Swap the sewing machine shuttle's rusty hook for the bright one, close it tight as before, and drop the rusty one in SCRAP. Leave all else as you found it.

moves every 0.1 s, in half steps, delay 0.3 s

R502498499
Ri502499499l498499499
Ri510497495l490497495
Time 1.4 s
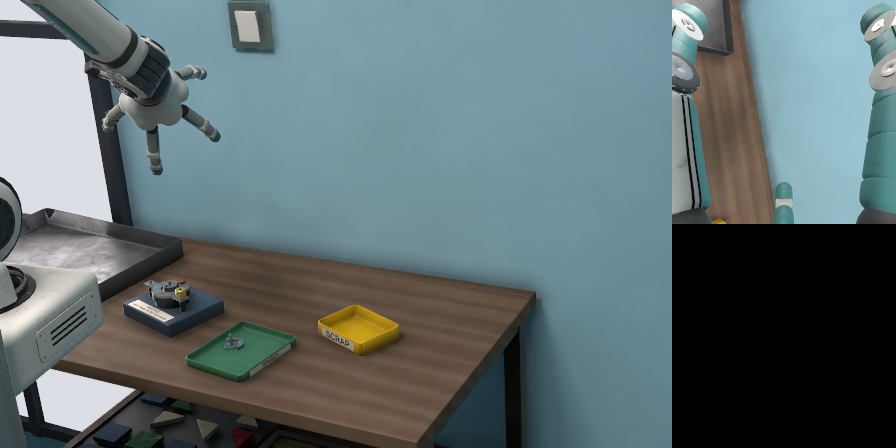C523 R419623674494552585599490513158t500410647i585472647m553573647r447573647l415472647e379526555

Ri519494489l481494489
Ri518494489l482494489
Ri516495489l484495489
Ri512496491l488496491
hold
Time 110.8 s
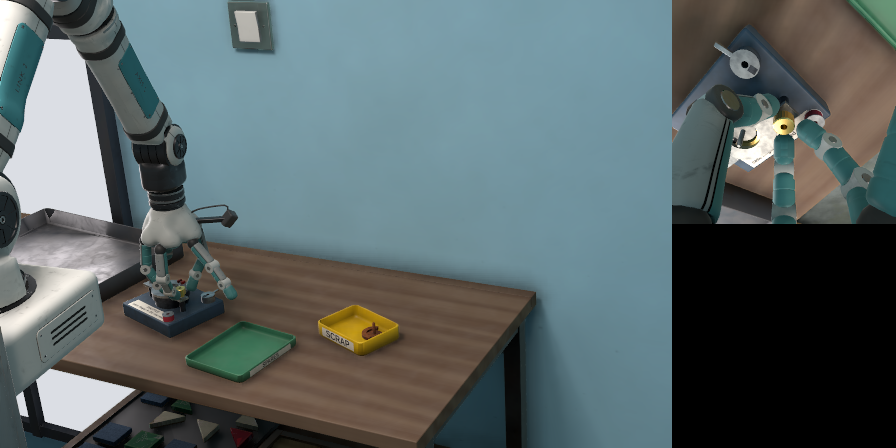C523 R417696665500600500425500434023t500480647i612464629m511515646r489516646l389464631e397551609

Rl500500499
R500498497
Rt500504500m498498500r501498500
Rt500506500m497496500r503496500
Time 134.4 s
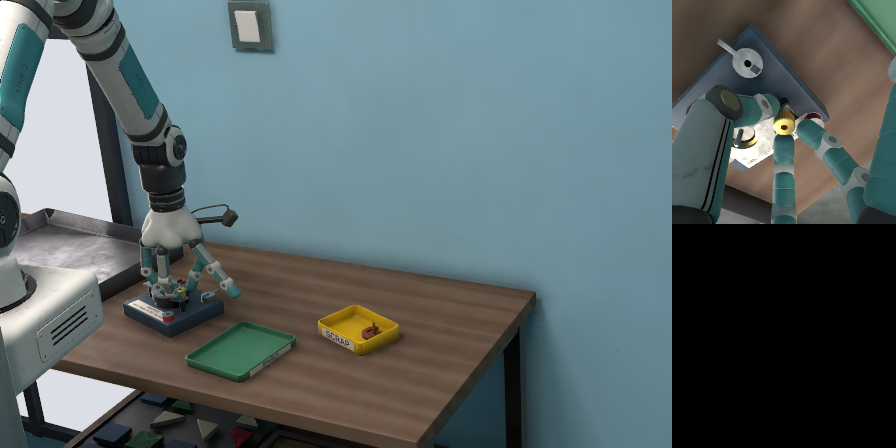C523 R417697665500600500423500437022t500481647i613463629m511515646r489515646l389464630e397551610

R500498497500522500500t500502499m499498499r501499500
R502498499500540500500t500505497i498501502m497496497r502497498l500500499
R502500499500564500500t500509494i495502505m495494495r504494495l503501503
R502498499500588500500t500510494i493502506m493493495r504493495l506502505
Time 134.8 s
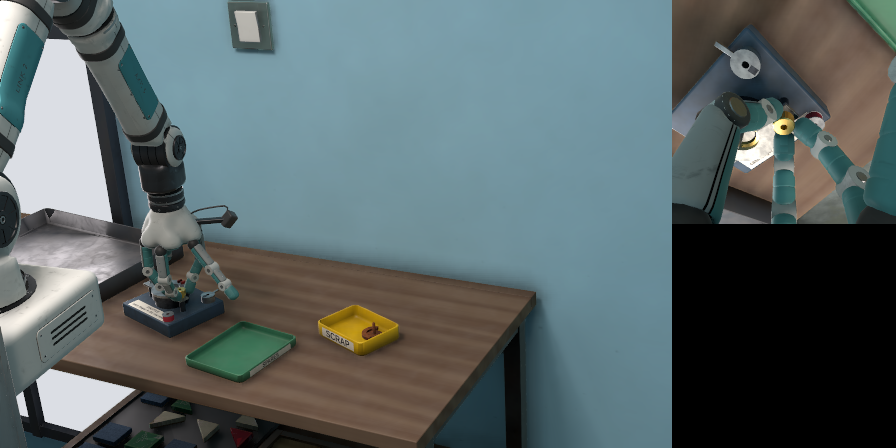C523 R417697665500600500419500441015t500485648i613463629m509512647r491513647l389464631e397551610

R500498497500600500500i493502506l506502505
R500498497500604500500i494502505m493493495l506502504
R500496497500604500500i494502505r503492496l505502504
R502496499502604499500i495502504m493494495l504501503
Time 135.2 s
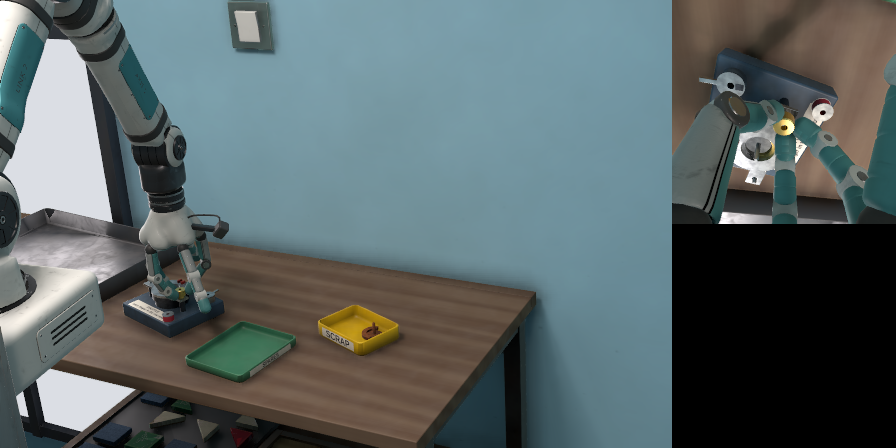C523 R417697665500600500400500491013t500486646i608465634m510511646r492513646l394466635e397551610

R502498499502604499500l505502503
R500498497501604502500r502491496l501500501
R502498499501604502500i499500501m492496496r501491496l501500500
R503496500500604500500m491497496r501490495l502501501
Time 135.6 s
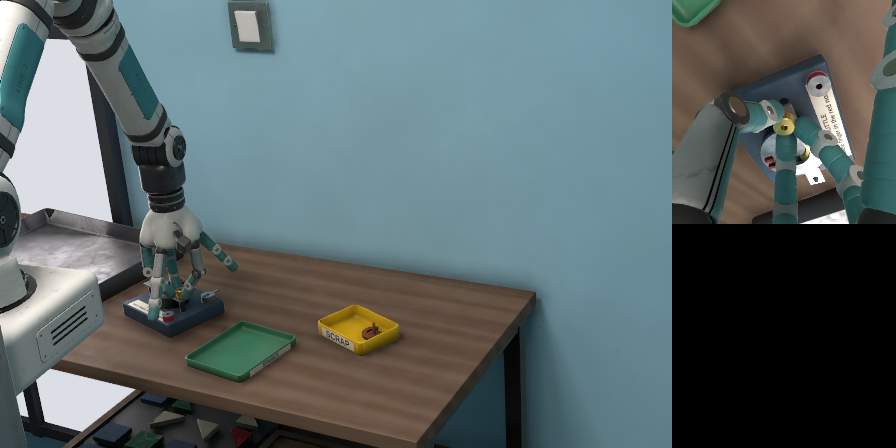C523 R417697665500600500422500563013t500486646i601467639m510510646r493513646l399467639e397551610

R503496500500604500500m490498496l502501501
R504498499500606500500r500489495l504501502
R503498497500606500500
R502498499500604500500r500490496l504501502
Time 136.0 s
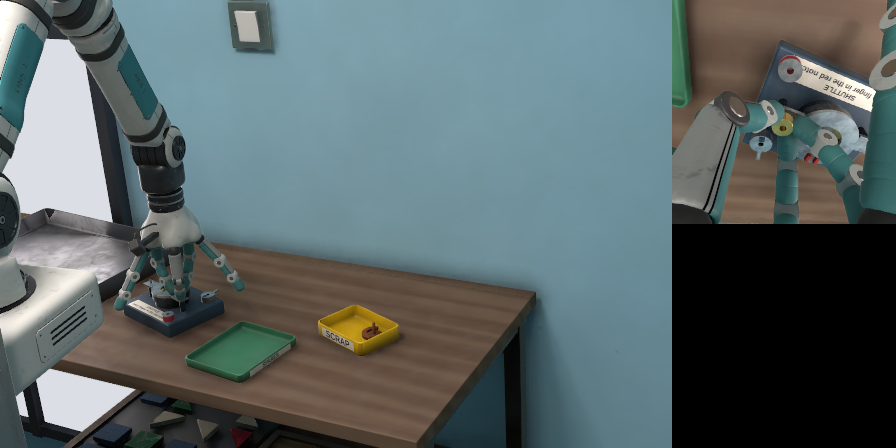C523 R417697665500600500488500599013t500486646i600467640m510509646r494514646l403468641e397551610

R502498499500604500500t501509495i499500500l504501502
R502498496500592500500
R500498497502554499500t501508496i498501501m494497497r500493497l503501501
Rt501507496i496502503r502495497l503501501
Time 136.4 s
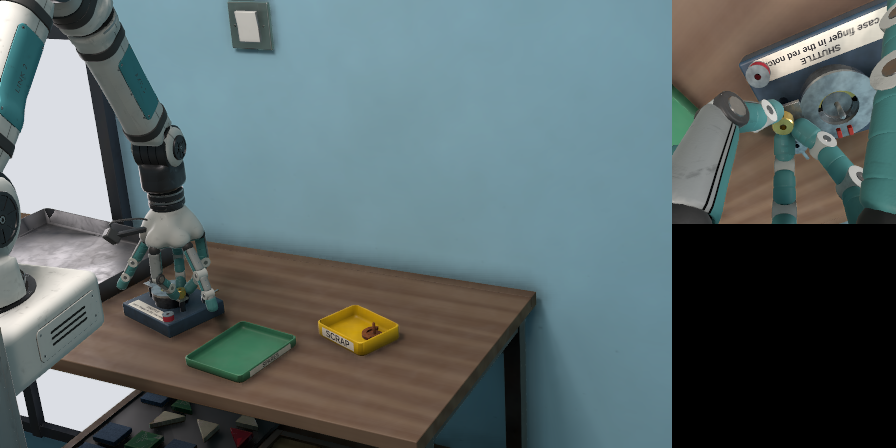C523 R417697665500600500562500579013t500486646i600467640m508511646r492512646l406469643e397551610

Rt501507496i495502503
Rt501507496i496501502m496496497
R502498496500506500500t501509495i499500500m495494496r503493496
R502498496500528500500i499500501
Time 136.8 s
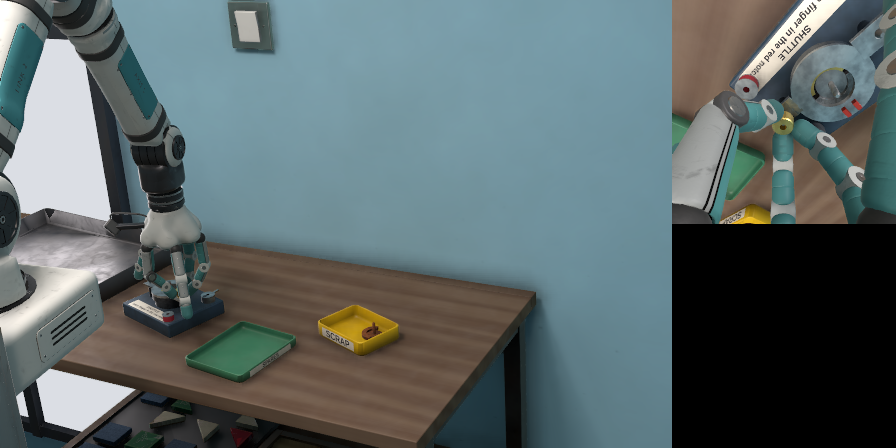C523 R417697665501600500584500554013t500486646i597469642m507512646r491512646l411471645e397551610

R500498497500550500500t501506497i497501501m497496498r501495498
R502498499500568500500i498501501m496496497
R502498499501578502500i500501500
R502498499501582502500i498501500r502495497
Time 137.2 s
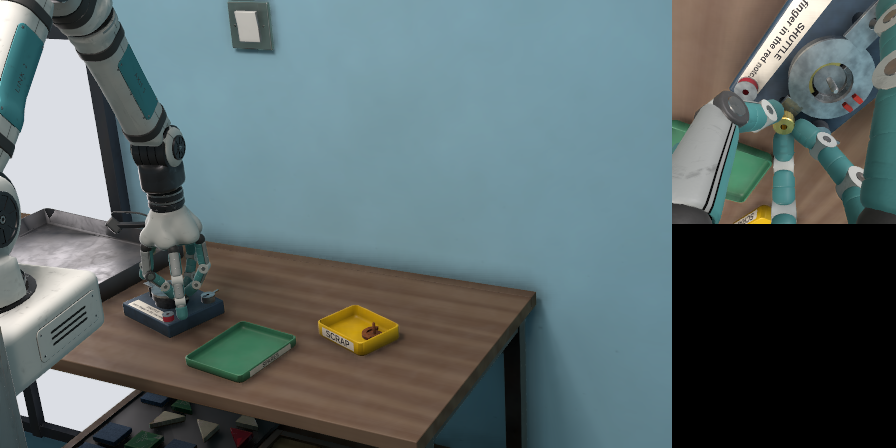C523 R417697665501600500591500542013t500486646i594469643m508512646r491512645l411471645e397551610

R502498496500582500500t500508496i498500501m493497497r504494497
R502498496500582500500t500507496i498500501m494498497r502494497
R500498497500574500500i499500501r501495497
R500500497500542500500m494497497r502495497
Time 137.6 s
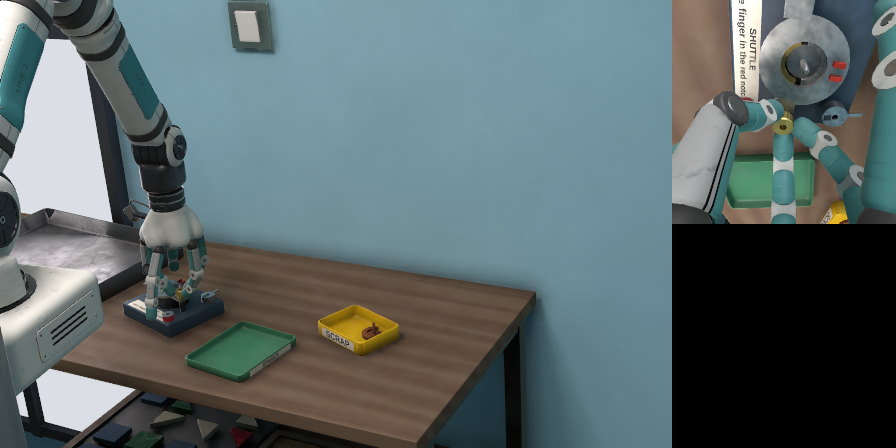C523 R417697665500600500599500486013t500485646i591471644m509511646r491512646l411471645e397551610

R500498497500514500500i499500500
hold
Rt500508496m495495496r502494497
R502498499500506500500t500509495m494493495r503492496
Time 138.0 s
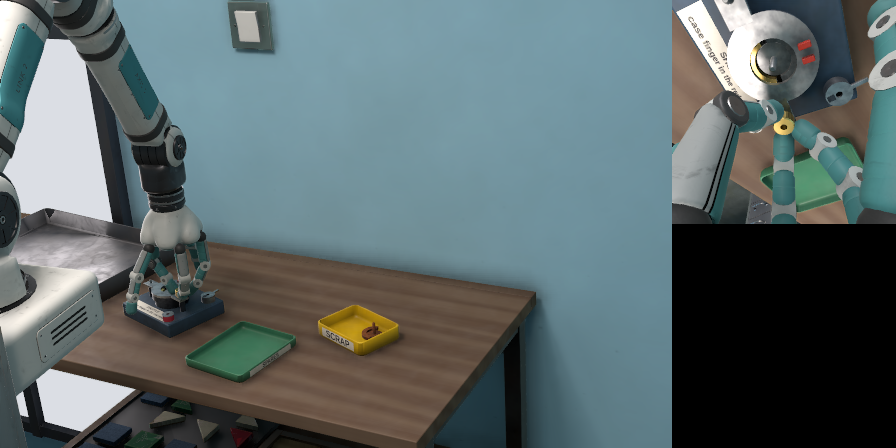C523 R417697665500600500585500447013t500486646i590471645m508512646r491512645l411471645e397551610

R502498499500526500500
R500498497500550500500
R500498497500568500500t500507496m496496497r501494497
R500498497502578499500t500506497m495497498r500494498
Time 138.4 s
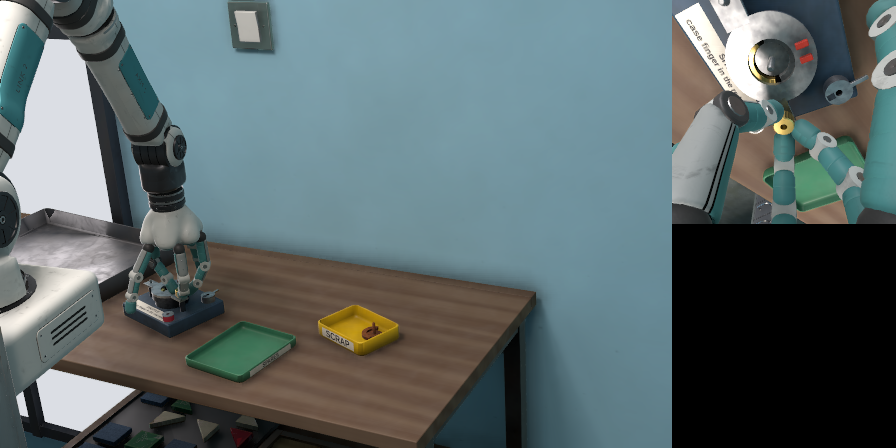C523 R417697665500600499582500443013t500486646i589471645m508512646r492512645l411471645e397551610

R500498497500584500500
R500498497500584500500t500507496m493497497r502493497
R503500497500584500500t500509495m493494495r503493496
R502500496500572500500m492494495r505493496
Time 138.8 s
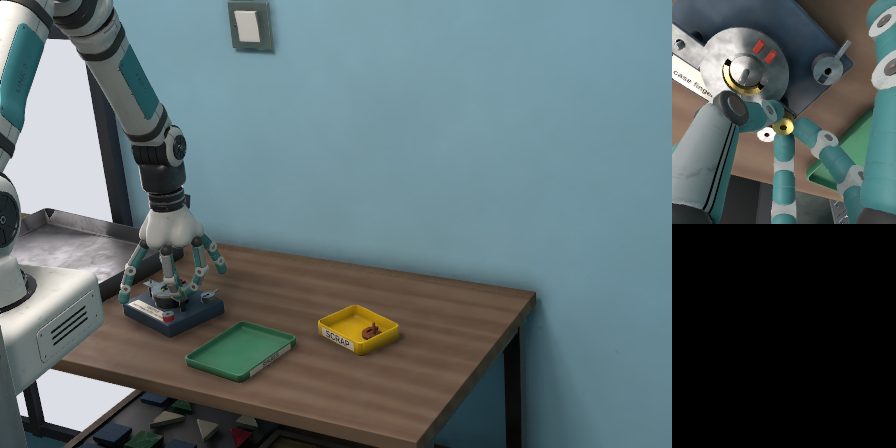C523 R417697665500600500543500410014t500486646i589471645m509511646r491512646l411471645e397551610

R500498497500542500500
Rt500507497m494497497r502494497
hold
Rt500508495m493496496r501493496
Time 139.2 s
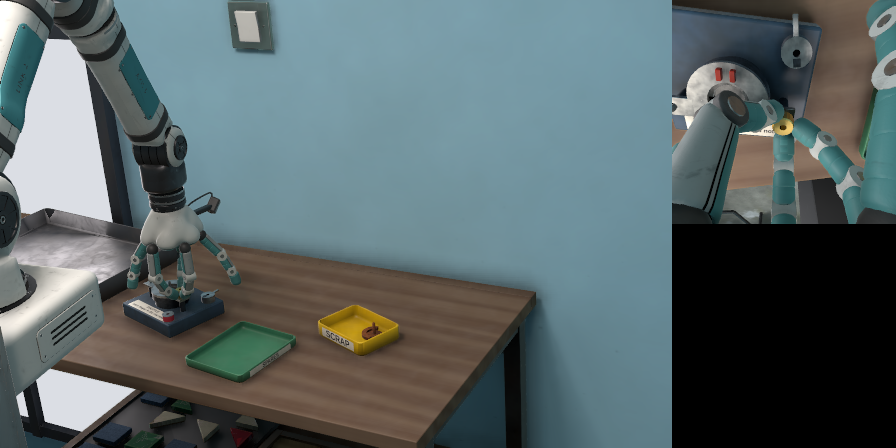C523 R417697665500600500489500401013t500486646i589471645m509511646r492512646l411471645e397551610

Rt500506497m496497498r501495498
Rt500501499m499499499r500499499
R500498497500498500500t500499500m501500500r500501500
R500498497500492500500m501501500
R502498499500484500500t500499500r499501500
R502498499500466500500t500499500m500501500
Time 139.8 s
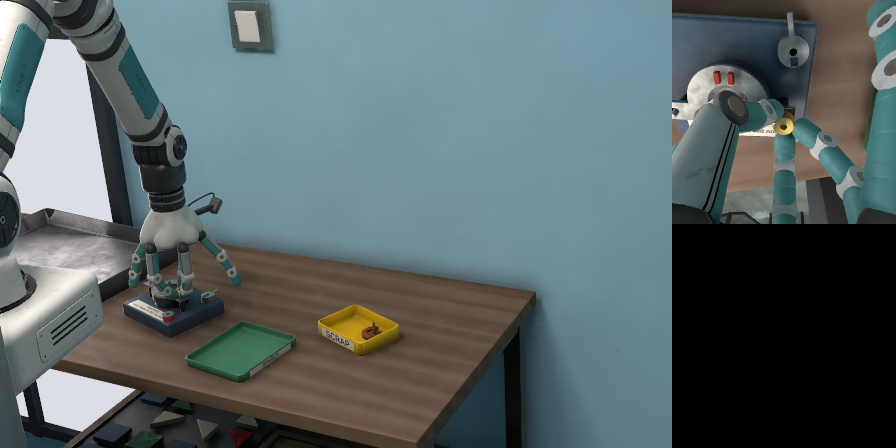C523 R417697665500600499487499401014t500485646i589471645m509512646r492513646l411471645e397551610

R500500497501446502500t500498500m501502500r498502500
R500500497501422502500r499501500
R500498497500404500500
R502498499502396499500t500499500i511497494l489497494
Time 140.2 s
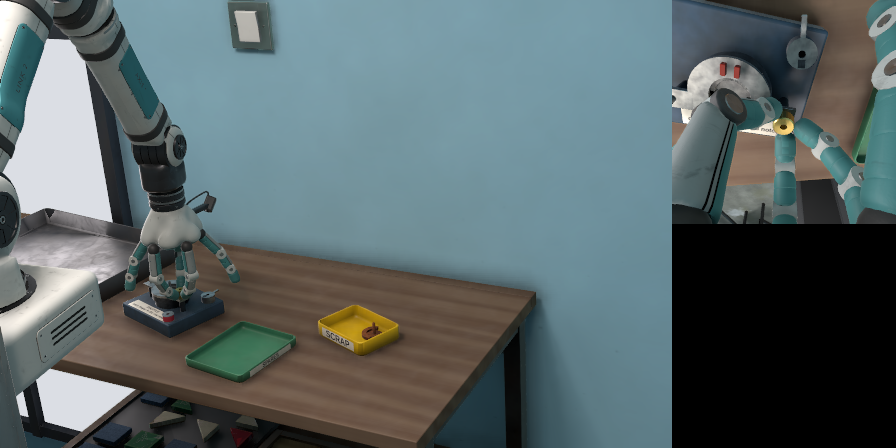C523 R417697665500600499507499400017t500483646i589471645m510513646r491514646l411471645e397551610

R502498499500394500500t500499500i515495491m500501500r499500500l487496492
R500498497500394500500i516495490r499500501l487496492
R500498497501394502500i514496490l488496492
R502498499501394502500i510497492m501501500l491497494
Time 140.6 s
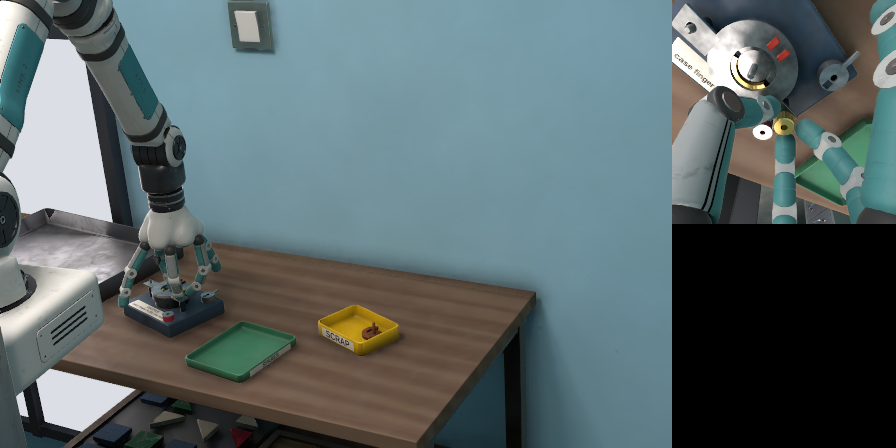C523 R417697665500600500570500429020t500482646i594469643m511514646r490515646l406469643e397551610

R502498499500394500500r499500500l492498494
R502498499500396500500i503499497l495498495
R500498497500396500500
R500498497500394500500l498499498
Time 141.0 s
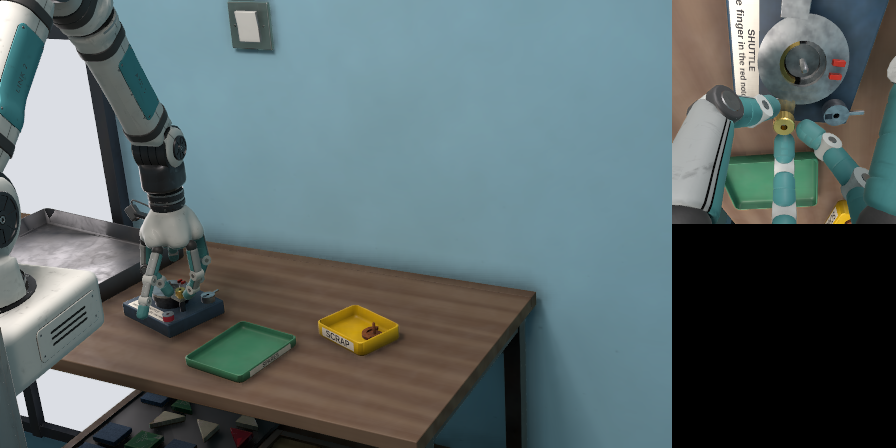C523 R417697665500600500600500500022t500481646i610464631m511515646r489515647l392465633e397551610

R500498497500394500500l498500499
R502498499500394500500
R502498499500394500500
R500498497500396500500
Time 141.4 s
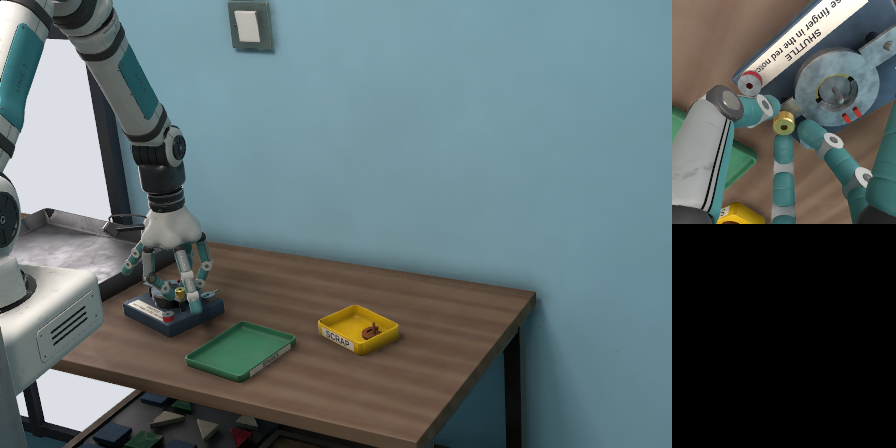C523 R417697665500600500571500571023t500481646i612464629m512516646r489515647l388463629e397551610

R500498497500396500500
R500498497500394500500
R502498499500394500500
R502498499500396500500
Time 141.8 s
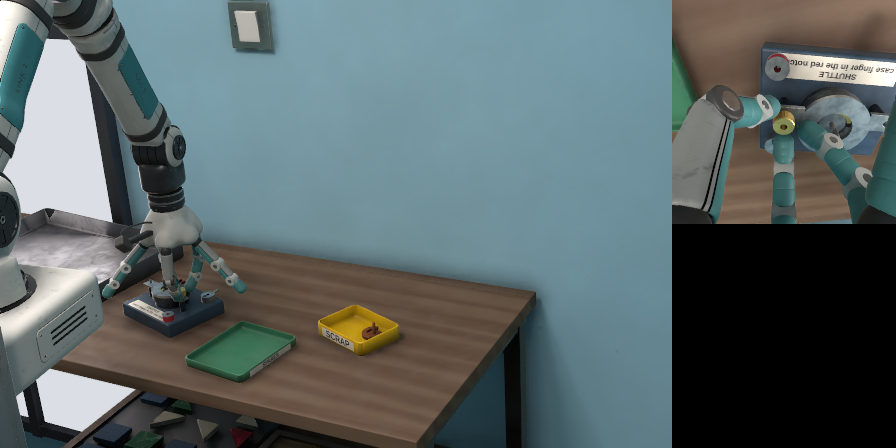C523 R417697665500600500500500600023t500481646i612464629m512516646r488515647l387464629e397551610

R500500497500396500500
R502500496500394500500
R500498497500394500500
R502498499500394500500
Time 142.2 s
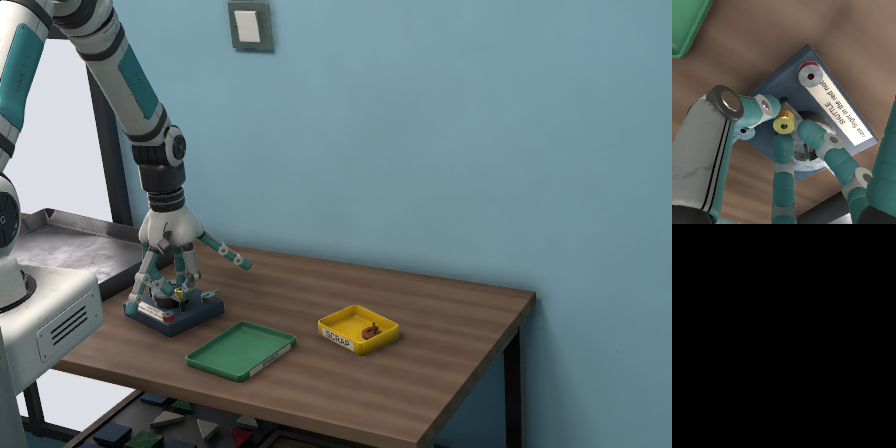C523 R417697666500600500429500571023t500481646i612464629m512516646r488515647l387464629e397551610

R502498499500394500500
R500498497500402500500
R500498497500440500500
R500498497501478502500
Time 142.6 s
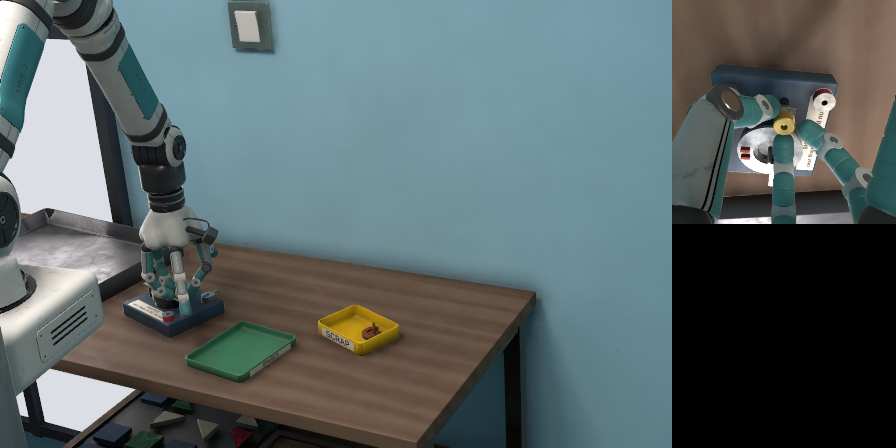C523 R417697665500600500400500499023t500481646i612464629m512516646r488515647l387464629e397551610

hold
hold
R502498499500502500500t500501500m499499500r501499500
R502498499500504500500t500504500m497497500r503496500
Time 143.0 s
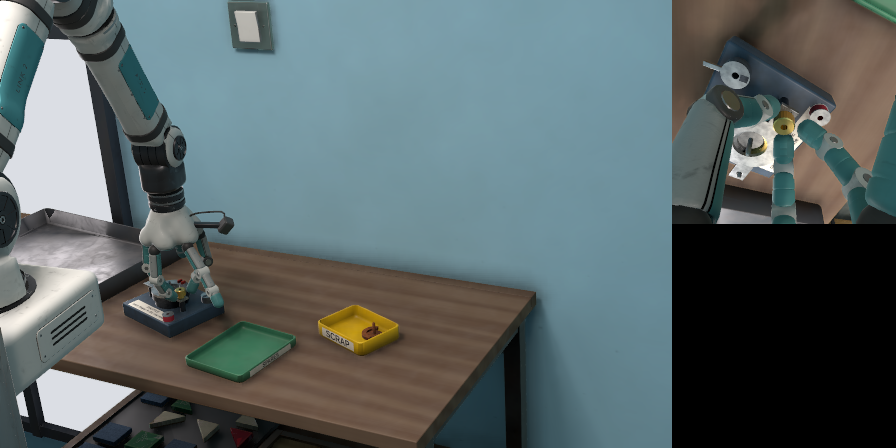C523 R417697665500600500407500462023t500481646i612464629m512516646r488515647l387464629e397551610

R500498497500506500500
R500498497500512500500t500505500m497496500r503496500
R500498497500530500500t500502500m498496500r501499500
R500498497500550500500t500502498m499499499r502498498
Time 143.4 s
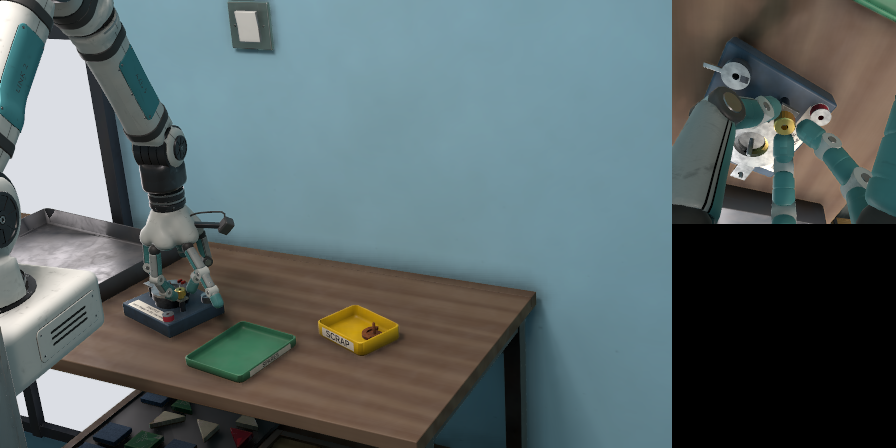C523 R417697665500600500407500464018t500483646i612464629m510514646r490514647l387464629e397551610

R500498497500574500500t500506496i496501503m497497497r504495496l503500502
R502498499500592500500t500510494i494502505m495495495r505492495l506501505
R502498499500602500500t500510494i494502505m495494495r505491495l506502505
R500498497500604500500i494502505r503491495l506502505
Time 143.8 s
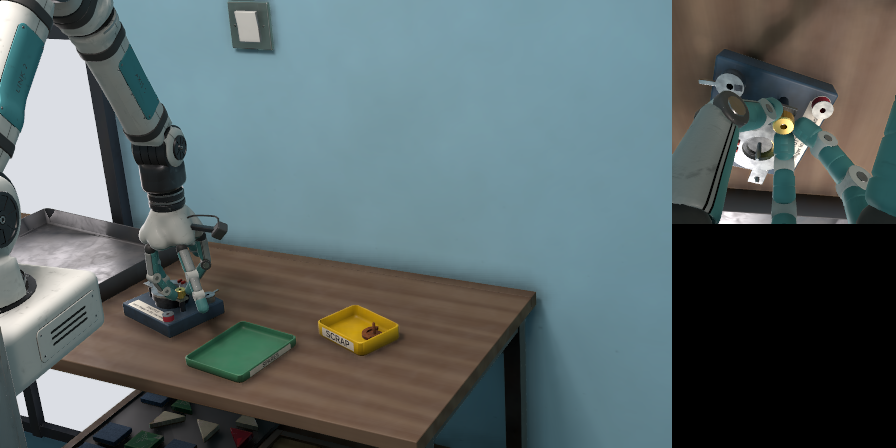C523 R417697665500600500400500492015t500484647i612464629m509512647r491513647l387464629e397551610

R500498497500604500500i494502505m493496496r501490495l506502505
R502498499500604500500t500509495i494502504m493497497r501489495l506502505
R502498499500604500500i494502504r500489495l506502504
R503498500500602500500i494502504m493498497r499488495l506502504
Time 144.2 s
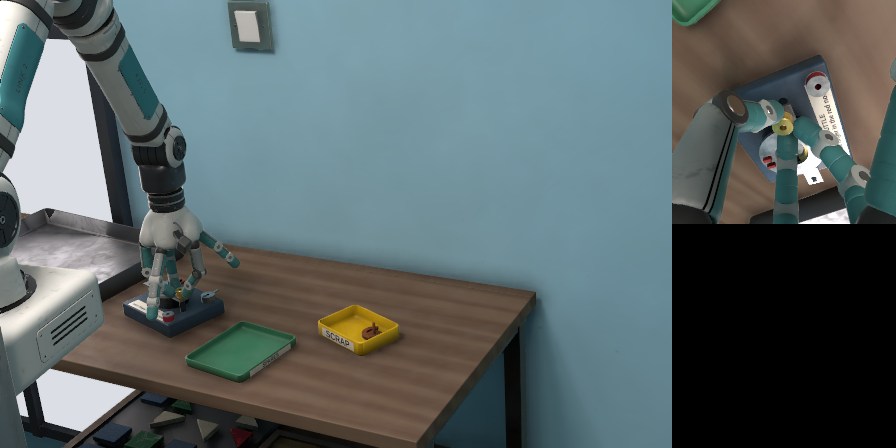C523 R417697665500600500422500562013t500486645i605466635m510510645r494513646l394465635e397551610

R504498499500602500500i493502504l505502503
R503498497500604500500t501508496i493502504m494499498r499490496l506502503
R500498497500604500500t501509496i493502504m493498497r501490496l505502503
R500498497500604500500t501510495i494502503m494496497r503491496l505502503
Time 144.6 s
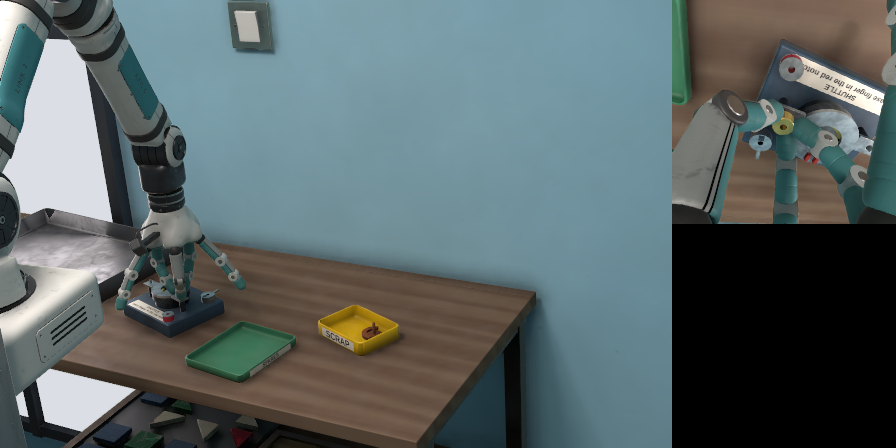C523 R417697665500600500487500599013t500486646i598468640m510510645r493513646l401468640e397551610

R500498497502604499500m493495496r505494496l505502502
R500498497502596499500m495494496l503501501
R500498500500560500500m493494496r506494496l503501501
R500498500500522500500
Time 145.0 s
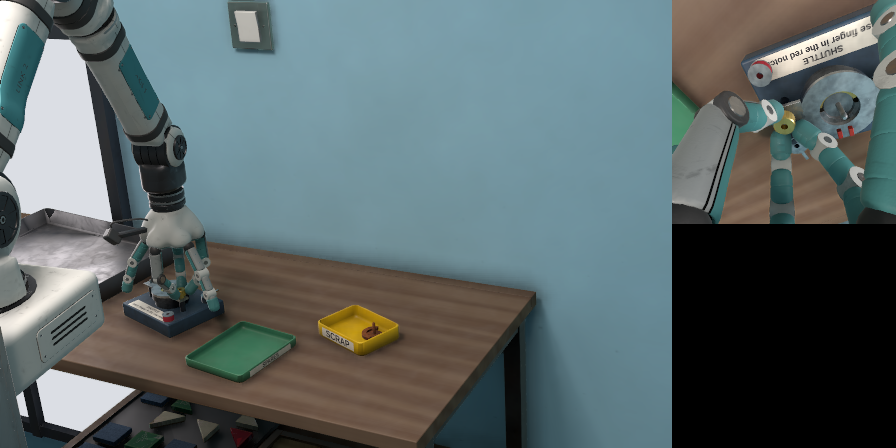C523 R417697665500600500560500580013t500486646i590471645m508513646r490509646l407470644e397551610

Rt501506497m494498498r503494497
hold
R503498497501504502500t501508496m493497497r504493496
R502498499501524502500m495495496r505493495
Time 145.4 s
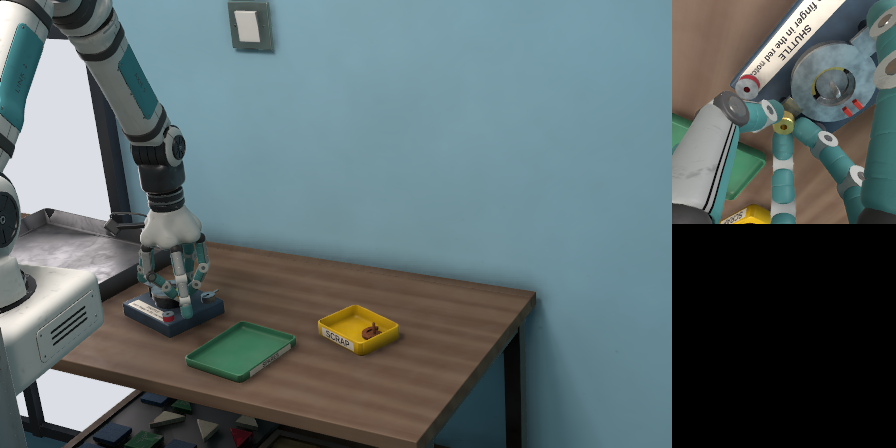C523 R417697665501600500585500553013t500486646i589471645m509511646r491511647l410471645e397551610

R500500497500546500500t501509495
R500500497500564500500r504493496
R500498497500576500500
R502498499500582500500m494496496r502491496
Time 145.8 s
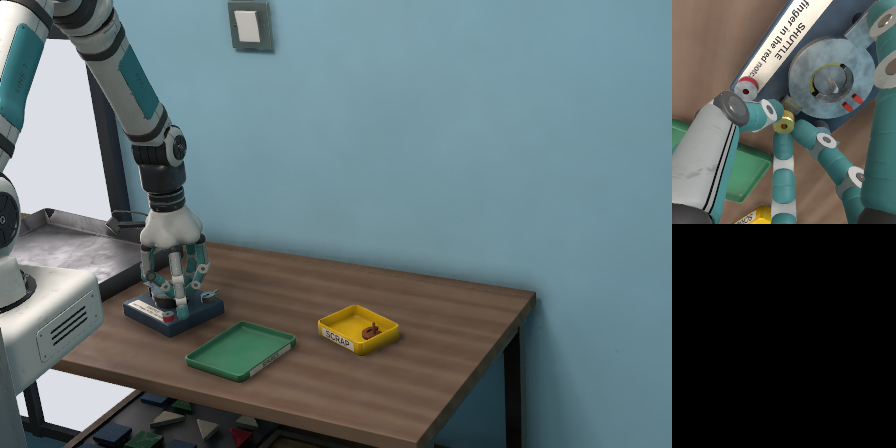C523 R417697665500600500590500543013t500486646i589471645m507512646r492511646l411471645e397551610

R502498499500584500500t501507496m493497497r501492497
R500498497500584500500t501508495r501491496
R500498497500578500500
R500498497500548500500t501507496m495497498r501492496
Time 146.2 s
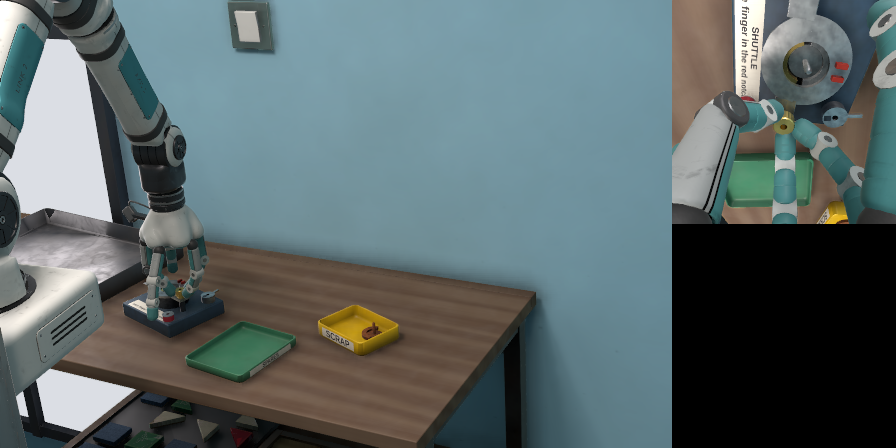C523 R417697665500600500599500488013t500486646i589471645m508512645r493512646l411471645e397551610

Rt501508496m496495497r503492496
hold
Rt501509495m496494496r503491495
R502498499500504500500
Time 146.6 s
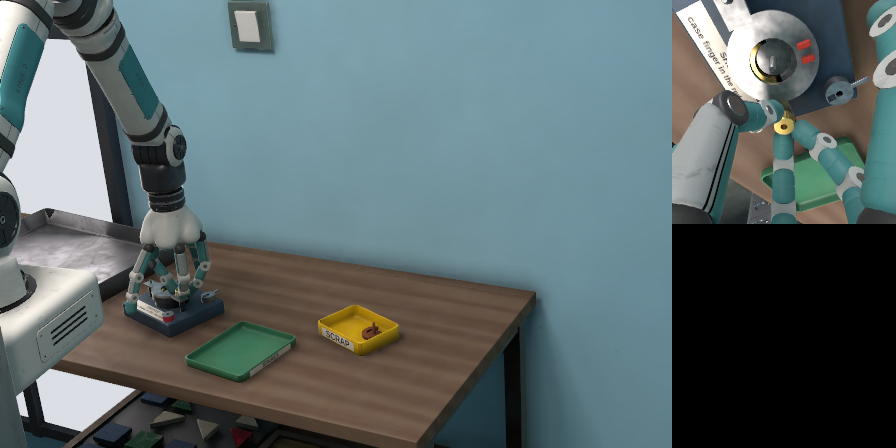C523 R417697665500600499584500446013t500486646i589471645m507513646r491511646l411471645e397551610

R502498499500524500500
R502498499502546499500
R502498499502566499500
R502498499500578500500
R502498499501582502500m493496496
